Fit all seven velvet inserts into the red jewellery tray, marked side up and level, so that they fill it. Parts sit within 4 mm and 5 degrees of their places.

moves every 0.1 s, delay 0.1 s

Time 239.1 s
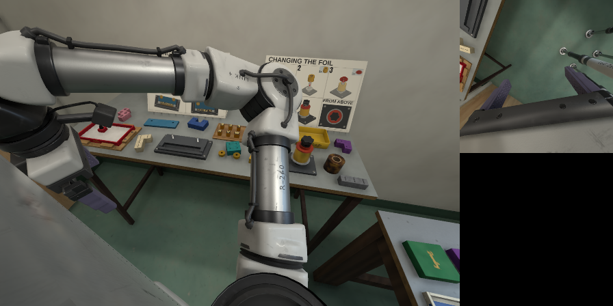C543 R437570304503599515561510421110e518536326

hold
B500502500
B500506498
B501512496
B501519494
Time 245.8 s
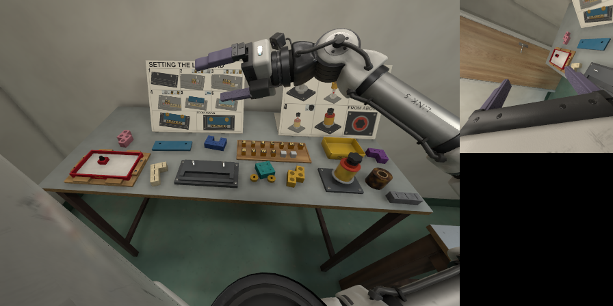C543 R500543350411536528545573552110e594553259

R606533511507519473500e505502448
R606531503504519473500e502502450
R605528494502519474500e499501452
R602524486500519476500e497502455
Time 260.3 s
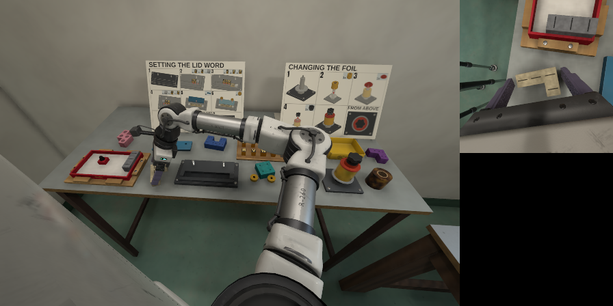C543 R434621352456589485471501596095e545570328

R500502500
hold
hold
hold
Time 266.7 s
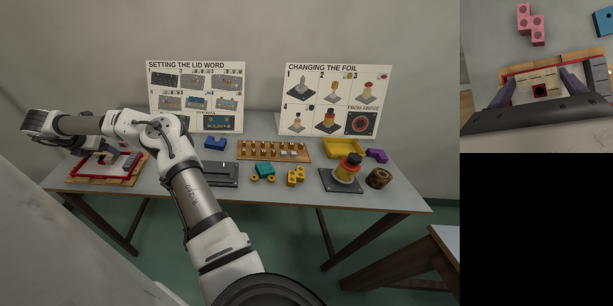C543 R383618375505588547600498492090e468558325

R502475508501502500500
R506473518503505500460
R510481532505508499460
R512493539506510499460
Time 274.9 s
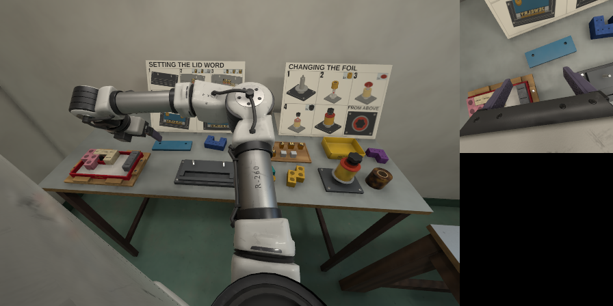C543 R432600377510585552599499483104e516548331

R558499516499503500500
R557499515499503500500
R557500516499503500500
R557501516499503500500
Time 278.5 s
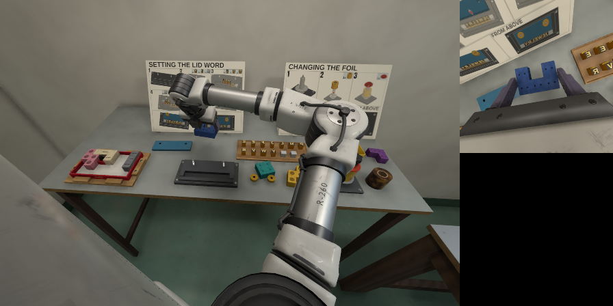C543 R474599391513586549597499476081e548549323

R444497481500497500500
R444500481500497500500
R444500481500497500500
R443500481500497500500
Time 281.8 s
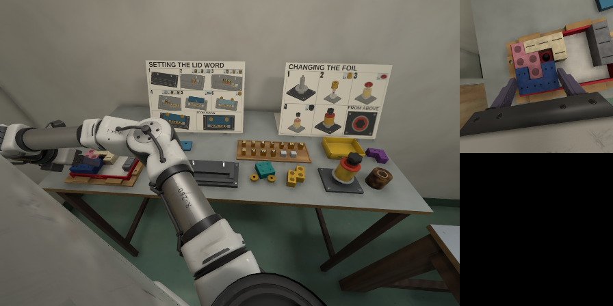C543 R375616359505586551600498492081e462560322

R500505499
R500502500
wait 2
R500501500500500500510
R500501500500500500509
hold
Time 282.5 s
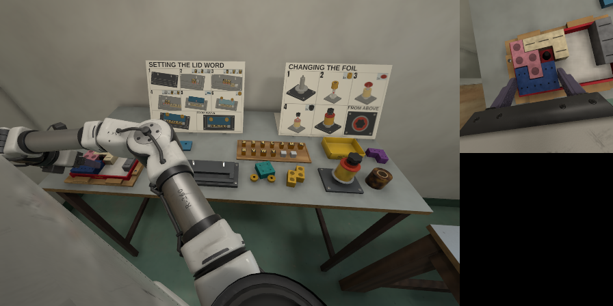C543 R375617359505586551600498492081e462561322

hold
hold
hold
R500494500
R500484500
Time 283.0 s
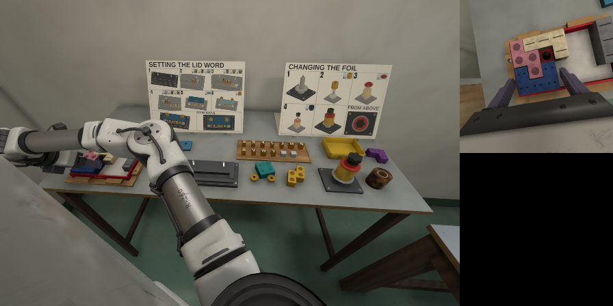C543 R375617359505586551600498492090e462561322

R502471500
R505459501500501500500
R515455502500503500460
R529457503500506500460
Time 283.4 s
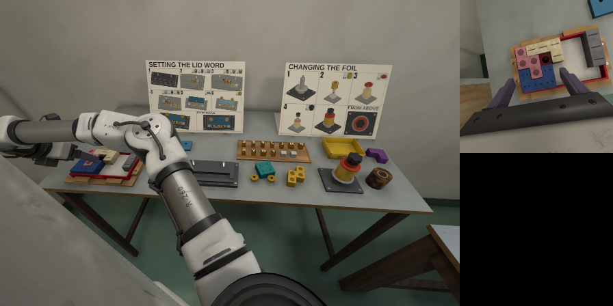C543 R376604359506586551600498491090e464553321

R543469504500508500460
R553482506500510500500
R558494506500511499500
R559498506500511499467
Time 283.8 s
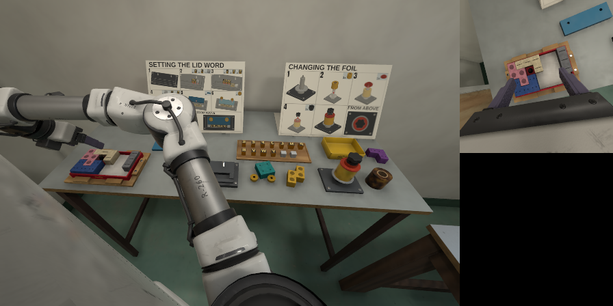C543 R394593361511586551598499480074e480546327

R559500506500511499500
R559500506500511500500e547497509
R559501506500512500500
R560501506500512499500
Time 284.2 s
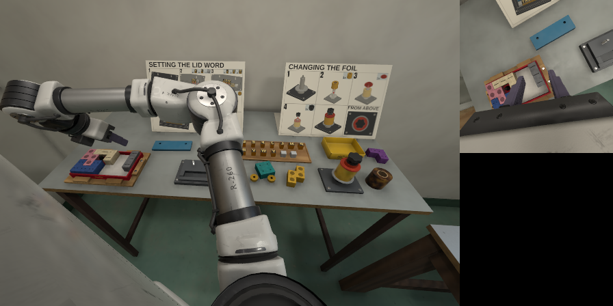C543 R418592363518585549594499465048e500544330

R560501506500511499500
R560501506499511499500
R559501506499511500500
R559500506500511500500
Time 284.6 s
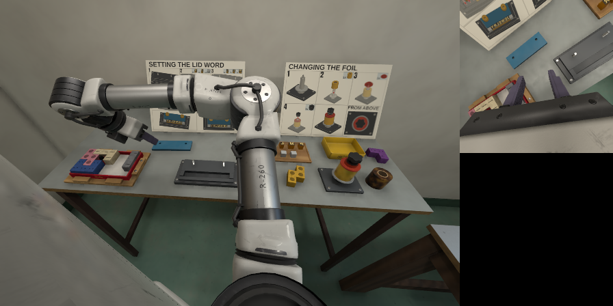C543 R442592365526585545587499451048e519542329

R559500505500511499500
R558499505500512499500
R558500505500512499500
R559500506500511500500
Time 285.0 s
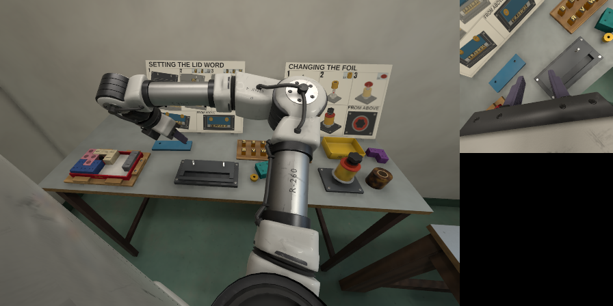C543 R465592367533585541578499438048e537541324

R559500505500511500500
R558500505500511499500e539503482
R558500505500511499500
R558500506500511499500
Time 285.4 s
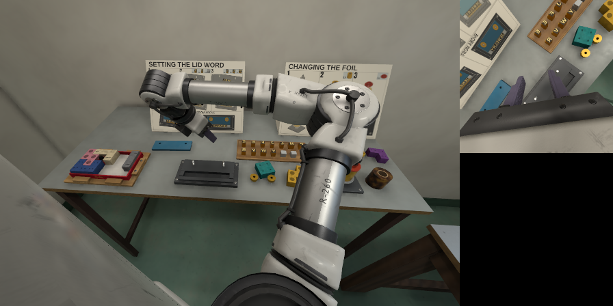C543 R489592368539585535568499427048e554542316

R558500505500511500500
R558500505500511500500
R558499505500511499500
R558499505500511499500
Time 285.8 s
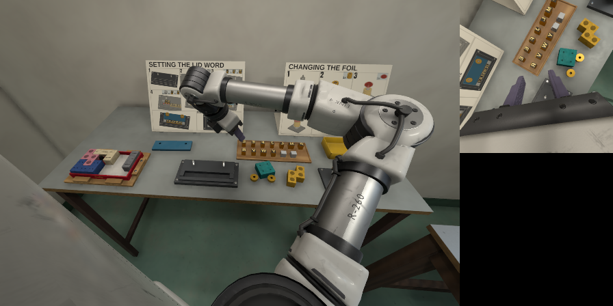C543 R513592370544585529556499417048e567542306

R558500505500511499500
R558500505500511500500
R558500505500511500500
R558500505501511499500
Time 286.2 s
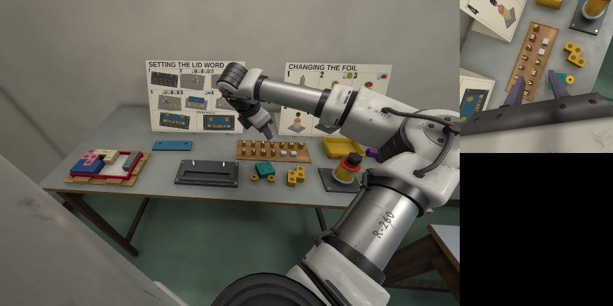C543 R537592372548585522543499409048e576543296

R558500505501511499500
R557499505500511499500
R557499505500511500500
R557500505500511500500e510507489
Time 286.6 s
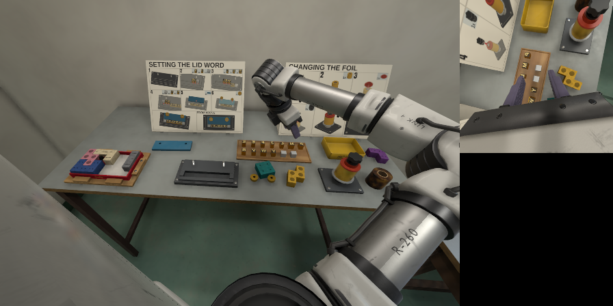C543 R560592374552584514528499404048e581544289

R558500505501511499500
R558500505500511499500
R557500504500510499500
R557499504500510499500
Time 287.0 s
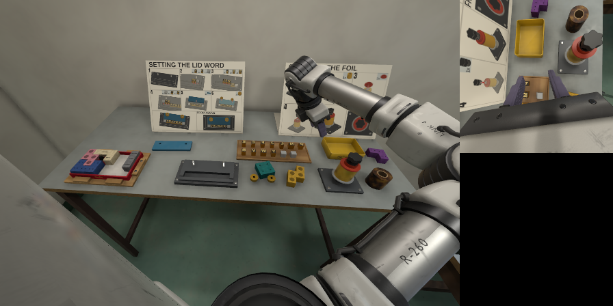C543 R584592375553584505513498401048e583547287

R557499505501511499500
R557499505501511499500
R557500505501511499500
R557500505500510500500
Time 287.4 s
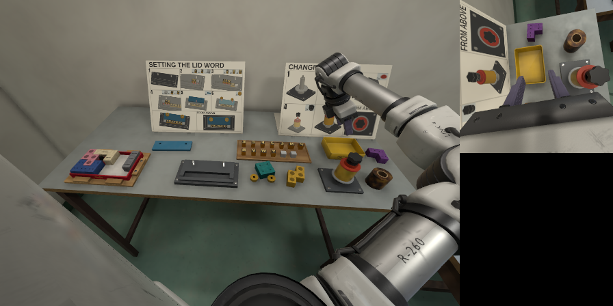C543 R607592377555584498497499400048e583549288

R555503506500510500500
R554509506500510499500
R547519505500509499500
R536530504501507499500
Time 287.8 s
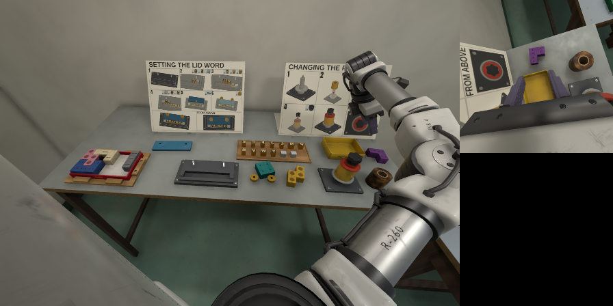C543 R630594378554584489483498402048e579554298

R523535503501504499500
R511534502
R504525502500500499500
hold
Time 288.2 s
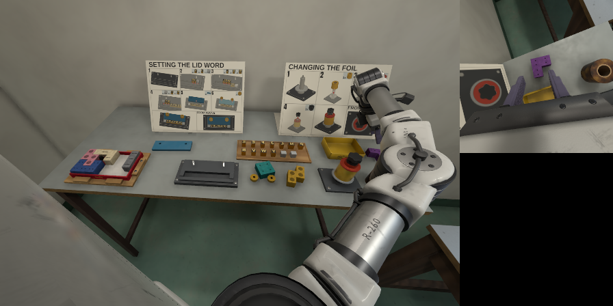C543 R638608379553583487478499403048e579562300

hold
hold
R500500500
R503504499500500500491
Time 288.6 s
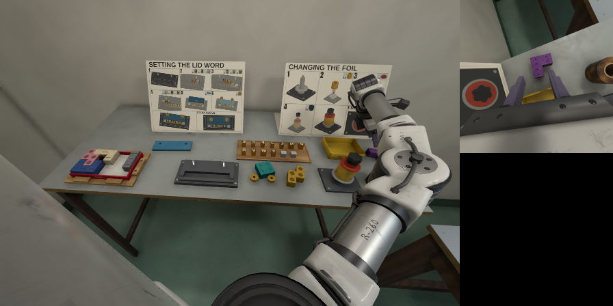C543 R638609379554583487478499403048e579562301

R508511498
R511516498
R510518498
R507517499500499500500
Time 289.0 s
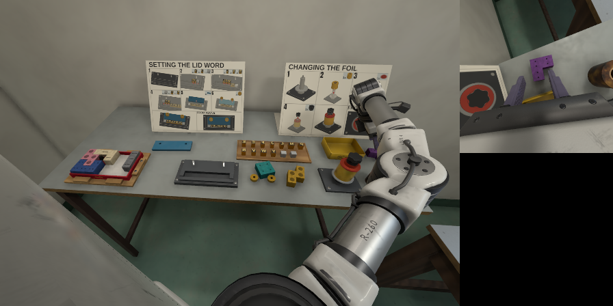C543 R641614378554583487478499403039e579565301

R503515499
R501512500
R500508500
R500504500500500500484
